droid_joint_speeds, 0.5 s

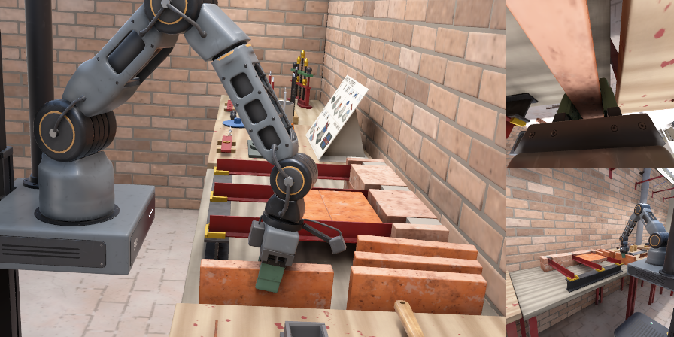R joints 20 36 111 -5 43 -17, 427 -145 846, -17 0 -98, 2 -100 0, 32. Torso joints 496. Base. Camera 376 -1087 1298, 1 96 -26, 100 0 6

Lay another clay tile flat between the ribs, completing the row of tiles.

[0.00, -0.38, -0.02, 0.03, 0.40, -0.04, 1.00, 0.001, 0.000, 0.000, 0.000]
